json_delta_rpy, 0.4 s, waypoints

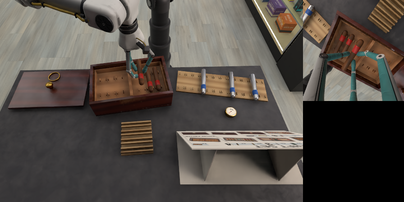R 334 -334 988, 2 7 -100, -40 -91 -7, 24, tips 0 -20 199, 15 9 199, -15 9 199. Base. Camera 775 -543 1541, -45 27 -85, 54 84 -2

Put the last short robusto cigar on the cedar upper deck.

{"arm": {"position": {"x": -0.7, "y": -1.0, "z": -41.3}, "rotation": {"roll": -0.4, "pitch": -0.5, "yaw": 0.5}, "grip": 0.05, "thumb": {"thumb_x": 0.0, "thumb_y": 3.9, "thumb_z": -1.0}, "index": {"index_x": -1.7, "index_y": -2.6, "index_z": -1.3}, "middle": {"middle_x": 1.3, "middle_y": -3.3, "middle_z": -0.6}}, "base": {"forward": 0.1, "left": -0.1, "turn_left": 0.0}}
